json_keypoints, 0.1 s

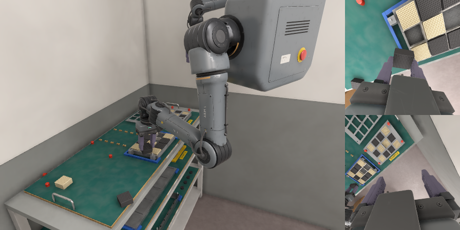R 560 -173 399, 0 0 -100, 0 -100 0, 94. L 350 304 96, 7 8 -99, -10 -99 -9, 46. Base. Camera -454 726 656, 74 -53 -41, -59 -81 -3
{"right": {"points": [559.8, -173.2, 519.2, 559.8, -116.2, 399.2, 559.8, -230.2, 399.3]}, "left": {"points": [341.4, 294.7, 215.3, 346.8, 271.5, 93.1, 353.5, 337.1, 98.9]}, "base": [0.0, 0.0, 0.000]}

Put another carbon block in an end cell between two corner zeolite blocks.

{"right": {"points": [559.9, -173.0, 519.1, 559.8, -116.0, 399.1, 559.9, -230.0, 399.0]}, "left": {"points": [358.8, 278.9, 215.4, 367.4, 253.4, 94.6, 369.1, 313.6, 97.0]}}
